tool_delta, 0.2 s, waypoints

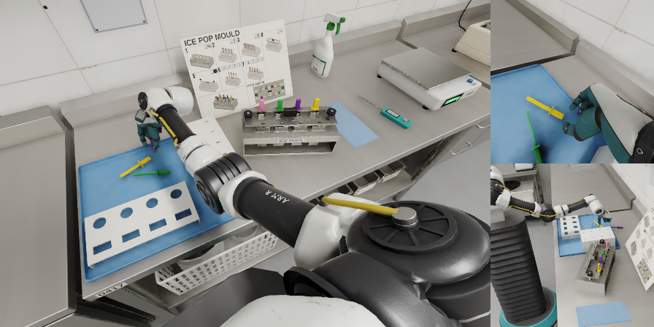R -317 584 534, -20 94 -27, -81 0 59, 16, tips 15 25 125, 15 69 126, 6 43 75, -10 41 66, -22 39 60. Base. Head -35 52. Camera 1553, 0 79 62, 100 0 0

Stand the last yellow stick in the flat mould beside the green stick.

R513511516499503503499t500500500i500500500m500500500r500500500l500500499 B500500500 E500499
